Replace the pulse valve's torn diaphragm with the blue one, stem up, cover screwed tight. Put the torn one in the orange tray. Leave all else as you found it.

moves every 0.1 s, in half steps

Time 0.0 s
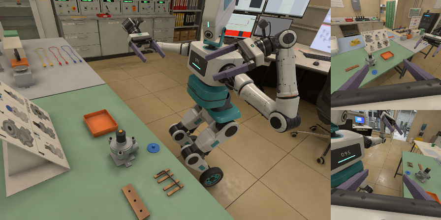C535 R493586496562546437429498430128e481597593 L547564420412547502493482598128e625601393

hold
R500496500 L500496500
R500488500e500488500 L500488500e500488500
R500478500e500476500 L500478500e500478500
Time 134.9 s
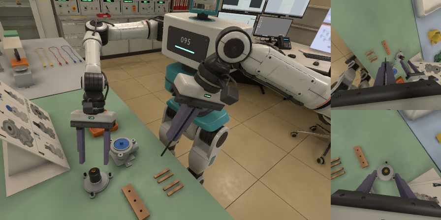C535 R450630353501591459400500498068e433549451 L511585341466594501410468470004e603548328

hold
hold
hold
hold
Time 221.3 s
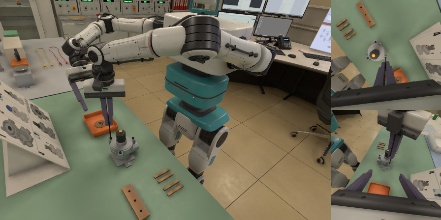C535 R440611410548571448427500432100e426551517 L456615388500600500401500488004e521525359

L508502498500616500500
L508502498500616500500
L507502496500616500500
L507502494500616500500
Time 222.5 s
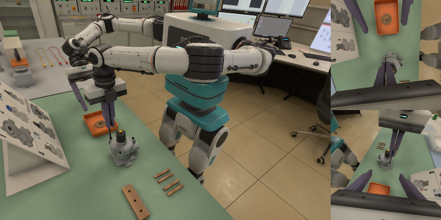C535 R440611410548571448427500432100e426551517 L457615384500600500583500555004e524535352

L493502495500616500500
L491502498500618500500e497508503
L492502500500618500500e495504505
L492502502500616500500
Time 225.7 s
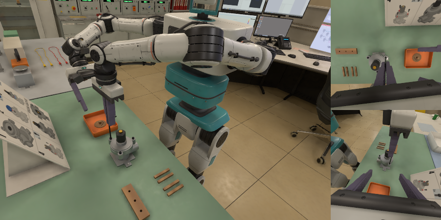C535 R440611410548571448427500432100e426551517 L457614387500600500423500564004e523528355

L493498504500384500500
L492498502500384500500
L492500500500394500500
L494500499500412500500
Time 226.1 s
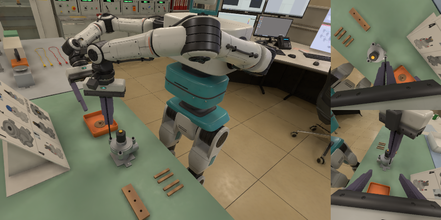C535 R440611410548571448427500432100e426551517 L455614387500600500401500486004e521525358

L496500501500440500500e496486511
L498502500500466500500
L500506500500486500500
L500510500
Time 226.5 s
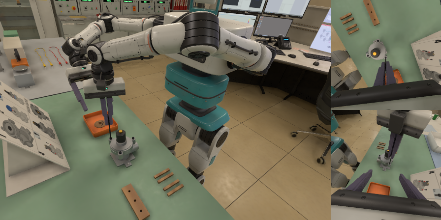C535 R440611410548571448427500432100e426551517 L455615387500600500407500464004e521523360

hold
L500502500502500500500
hold
hold
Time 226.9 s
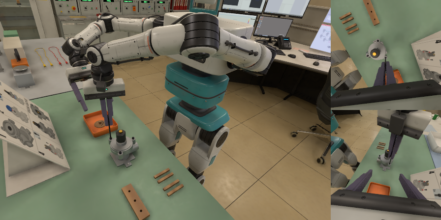C535 R440611410548571448427500432100e426551517 L455615387500600500407500464004e521524360

L504502501500550500500
L508502500500600500500
L508502500500616500500
L508502498500616500500
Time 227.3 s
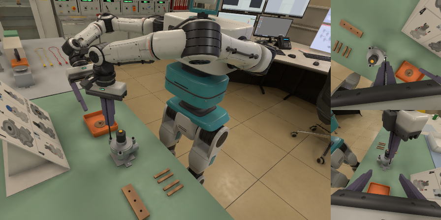C535 R440611410548571448427500432100e426551517 L456615387500600500406500533004e522526357

L507502496500616500500
L507502494502616500500
L505502493502616500500
L505502493500618500500
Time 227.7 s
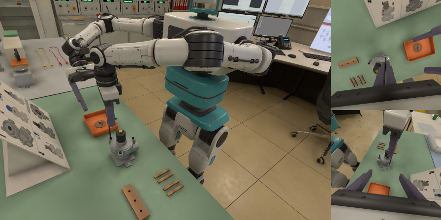C535 R440611410548571448427500432100e426551517 L458615386500600500466500594004e523530354

L502502491500618500500
L500502492500616500500e505510493
L498502492500616500500
L496502493500616500500
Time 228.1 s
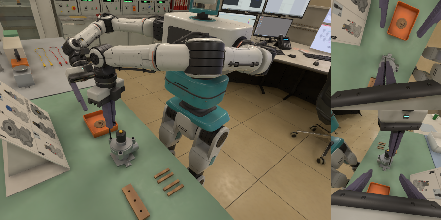C535 R440611410548571448427500432100e426551517 L457615384500600500553500585004e524533352

L494502493500616500500
L493502495500618500500
L493502495500618500500
L491502498500616500500
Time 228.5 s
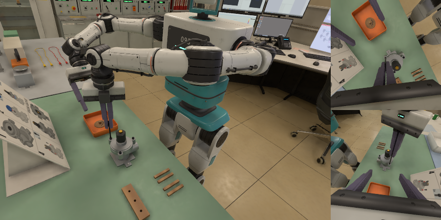C535 R440611410548571448427500432100e426551517 L456615383500600501599500512004e523537352

L492502500498616500500
L492502502498616502500
L493502504500618502500
L493502506500618500500e492506508
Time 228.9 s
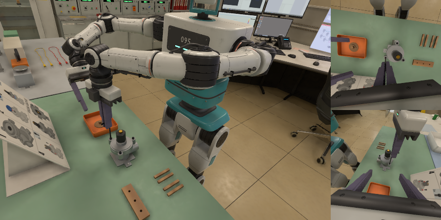C535 R440611410548571448427500432100e426551517 L454615384500600500572500430004e522540352

L495502507500616500500e492504508
L497502507500616500500
L500502508500618500500
L500502508500610500500
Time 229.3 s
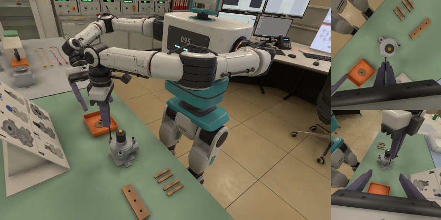C535 R440611410548571448427500432100e426551517 L454615386500600500492500400004e521541353

L501502504500568500500
L500502502500524500500
L500502500500506500500
hold
hold
